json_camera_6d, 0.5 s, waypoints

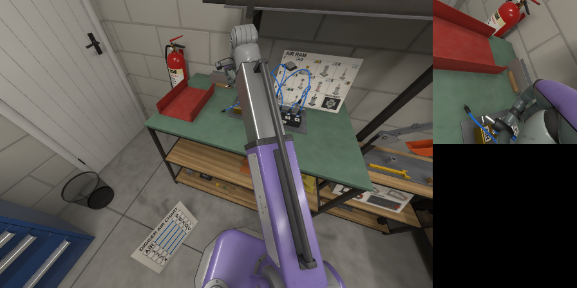R 74 -263 652, 21 60 77, -30 -71 64, 0, tips 18 36 104, 19 58 104, 7 32 70, -8 29 64, -17 31 56. Base. Head 20 50. Camera 1396, 0 -64 -77
{"arm": {"position": [0.074, -0.263, 0.652], "rotation": [-0.929, 0.370, -0.034, -0.305, -0.708, 0.637], "gripper": 0.000, "thumb": [0.018, 0.036, 0.104], "index": [0.019, 0.058, 0.104], "middle": [0.007, 0.032, 0.070], "ring": [-0.008, 0.029, 0.064], "little": [-0.017, 0.031, 0.056]}, "base": [0.000, 0.000, 0.000], "head": [0.350, 0.874]}

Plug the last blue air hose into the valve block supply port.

{"arm": {"position": [0.142, -0.281, 0.603], "rotation": [-0.421, 0.907, -0.025, -0.834, -0.375, 0.404], "gripper": 0.000, "thumb": [0.020, 0.054, 0.091], "index": [0.023, 0.039, 0.090], "middle": [0.007, 0.032, 0.070], "ring": [-0.009, 0.029, 0.063], "little": [-0.016, 0.031, 0.056]}, "base": [0.000, 0.000, 0.000], "head": [0.350, 0.873]}
